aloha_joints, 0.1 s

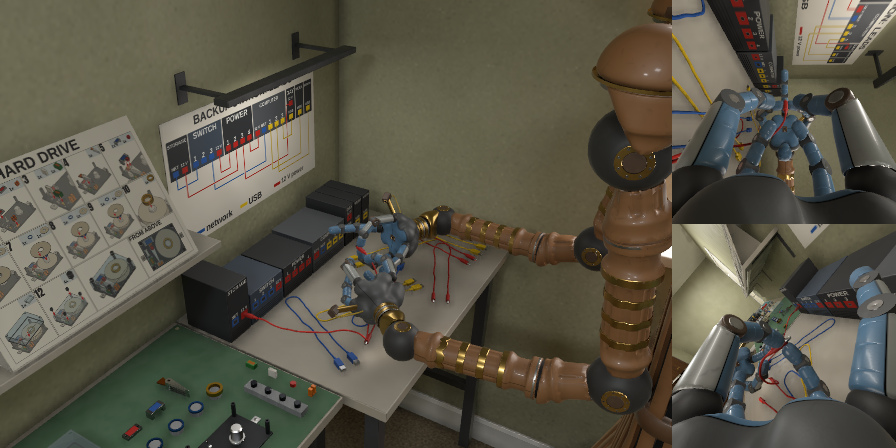R joints -24 4 29 85 89 -68 88, 690 -12 135, 45 89 0, 0 0 -100, 4, tips 0 -13 162, 116 0 177, 0 10 161, -116 0 177. L joints 11 -13 -6 102 90 -47 132, 638 68 133, 74 -67 0, 48 52 71, 42, tips 0 31 179, 31 0 179, 0 -31 179, -31 0 179. Torso joints 457. Base. Camera -9 1240 1011, 45 -74 -49, -85 -52 0
[0.187, -0.235, -0.105, 1.774, 1.572, -0.824, 2.310, 0.22, 0.000, 0.031, 0.179, 0.031, 0.000, 0.179, 0.000, -0.031, 0.179, -0.031, 0.000, 0.179, -0.416, 0.072, 0.501, 1.476, 1.549, -1.189, 1.536, 0.02, 0.000, -0.013, 0.162, 0.116, 0.000, 0.177, 0.000, 0.010, 0.161, -0.116, 0.000, 0.177, 0.457, 0.000, 0.000, 0.000]

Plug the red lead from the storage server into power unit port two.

[0.183, -0.242, -0.115, 1.783, 1.566, -0.802, 2.314, 0.21, 0.000, 0.029, 0.179, 0.029, 0.000, 0.179, 0.000, -0.029, 0.179, -0.030, 0.000, 0.179, -0.416, 0.072, 0.501, 1.477, 1.549, -1.189, 1.536, 0.00, 0.000, -0.001, 0.152, 0.117, 0.000, 0.177, 0.000, -0.009, 0.144, -0.116, 0.000, 0.177, 0.457, 0.000, 0.000, 0.000]
